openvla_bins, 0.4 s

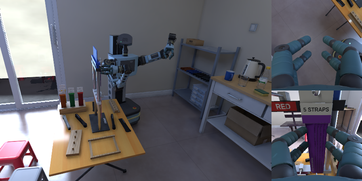R -277 -165 1301, -94 7 -33, -33 -40 86, 35, tips 18 -26 130, 19 26 130, -19 26 131, -19 -26 130. L 318 -328 1612, -22 97 -15, -95 -18 25, 22, tips 19 19 131, 19 -19 131, -19 -20 131, -19 19 130. Base. Camera 1303, 6 -91 -40

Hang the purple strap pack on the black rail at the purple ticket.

123 129 126 128 128 128 47 128 128 128 128 128 128 128 128 128 128 128 128 128 128 128 128 128 128 52 128 128 128 128 128 128 128 128 128 128 128 128 128 128 128
